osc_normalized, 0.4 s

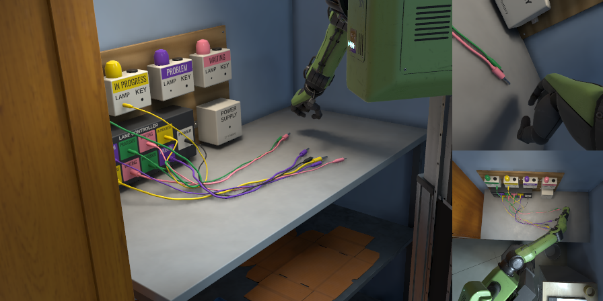R -11 -817 883, -42 -33 -85, 66 -75 -4, 14, tips 18 27 107, 17 67 108, 6 43 74, -10 40 66. Base. Camera 454 896 1455, -10 -93 -36, -99 12 -6

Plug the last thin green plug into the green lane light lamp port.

[0.011, -0.001, 0.003, 0.000, 0.000, 0.000, 0.71, 0.000, 0.000, 0.000, 0.000, 0.000, 0.000, 0.000, 0.000, 0.000, 0.000, 0.000, 0.000, 0.000, 0.000, 0.172]
